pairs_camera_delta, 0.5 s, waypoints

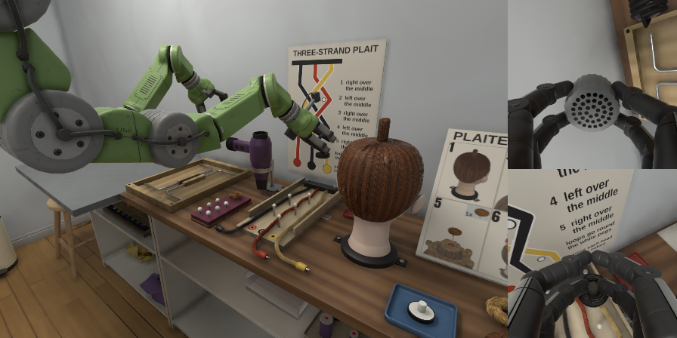R 212 -73 820, 73 48 49, 39 31 -87, 0, tips 18 -7 146, 18 6 146, -18 12 146, -18 -11 147. L -126 -208 1035, 50 52 69, -65 76 -9, 38, tips 19 27 146, 18 -28 146, -18 -27 146, -18 27 146. Base. Camera 419, -4 -94 -35

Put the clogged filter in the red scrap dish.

R: position x=+97 y=+111 z=-31 rotation rx=+0.5 ry=+10.4 rz=+3.9 thumb thumb_x=+0 thumb_y=+3 thumb_z=-1 index index_x=+0 index_y=-4 index_z=-2 middle middle_x=+0 middle_y=-5 middle_z=-2 ring ring_x=+0 ring_y=+6 ring_z=-2 | L: position x=+0 y=+0 z=+0 grip=-15 thumb thumb_x=-1 thumb_y=-27 thumb_z=-11 index index_x=+2 index_y=+39 index_z=-18 middle middle_x=+2 middle_y=+39 middle_z=-18 ring ring_x=+2 ring_y=-39 ring_z=-18 | base forward=+0 left=+0 turn_left=+0.0
